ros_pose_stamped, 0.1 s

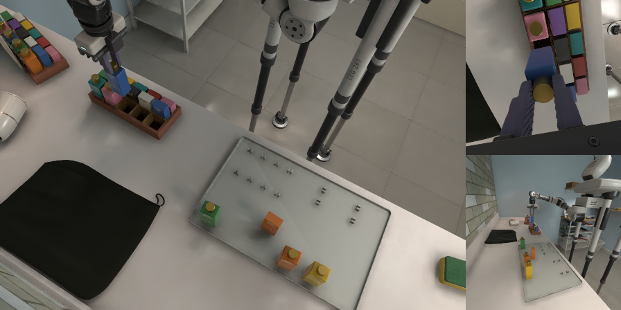R 672 -256 216, 0 0 -100, -98 -20 0, 21. Base. Camera 940 339 901, -37 -28 -89, -67 74 5
pose: {position: {x: 0.6719, y: -0.2556, z: 0.2161}, orientation: {x: 0.775, y: -0.632, z: 0.001, w: 0.002}}
gripper: {position: 0.0208}
base: {forward: 0.0000, left: 0.0000, turn_left: 0.000}

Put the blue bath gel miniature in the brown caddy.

pose: {position: {x: 0.6717, y: -0.2554, z: 0.1921}, orientation: {x: 0.775, y: -0.632, z: 0.001, w: 0.002}}
gripper: {position: 0.0000}
base: {forward: 0.0000, left: -0.0002, turn_left: 0.000}
